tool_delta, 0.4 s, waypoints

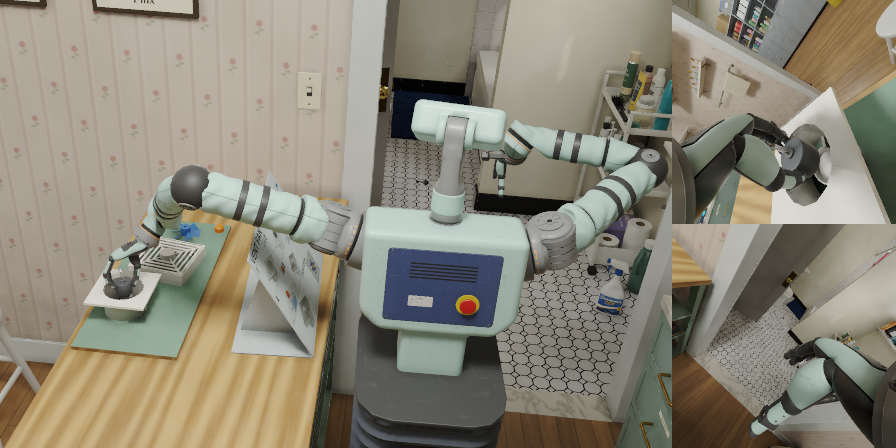R 469 935 1753, 0 100 0, 7 0 100, 81, tips 13 -10 103, 18 89 104, 3 90 105. L -460 1117 1504, -2 96 -29, 92 13 37, 33, tips 13 -15 104, 20 -63 105, 6 -60 105. Base. Camera 1207, 3 52 85, 100 -5 0

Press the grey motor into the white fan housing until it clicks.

R500500500500500500500t500500500 L502502515502512498486t501492499i498507499m500501500
